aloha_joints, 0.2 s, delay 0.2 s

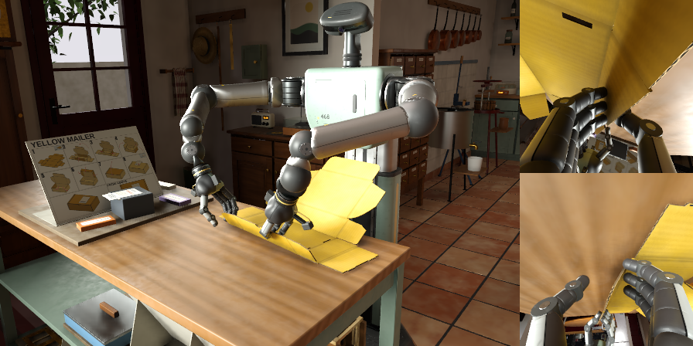R joints 90 50 -105 95 -54 20 -43, 545 -176 35, -2 49 -87, -100 -2 1, 50, tips 0 -35 145, 23 32 146, 0 33 147, -23 33 146. L joints 86 28 -99 75 -62 31 -34, 568 45 50, -21 -53 -82, 97 -1 -25, 0, tips 0 11 144, 23 -7 146, 0 -6 146, -23 -4 144. Torso joints 724. Base. Camera 1419 765 510, -72 -64 -25, -66 75 -3
[1.506, 0.484, -1.731, 1.312, -1.075, 0.533, -0.592, 0.00, 0.000, 0.011, 0.144, 0.023, -0.007, 0.146, 0.000, -0.006, 0.146, -0.023, -0.004, 0.144, 1.565, 0.869, -1.839, 1.660, -0.938, 0.343, -0.746, 0.40, 0.000, -0.035, 0.145, 0.023, 0.032, 0.146, 0.000, 0.033, 0.147, -0.023, 0.033, 0.146, 0.724, 0.000, 0.000, 0.000]

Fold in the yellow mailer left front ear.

[1.500, 0.487, -1.727, 1.321, -1.067, 0.525, -0.588, 0.00, 0.000, -0.010, 0.133, 0.023, 0.001, 0.143, 0.000, 0.008, 0.140, -0.023, 0.007, 0.139, 1.531, 0.963, -1.797, 1.853, -0.899, 0.200, -0.564, 0.39, 0.000, -0.034, 0.145, 0.023, 0.034, 0.147, 0.000, 0.033, 0.147, -0.023, 0.033, 0.146, 0.724, 0.000, 0.000, 0.000]
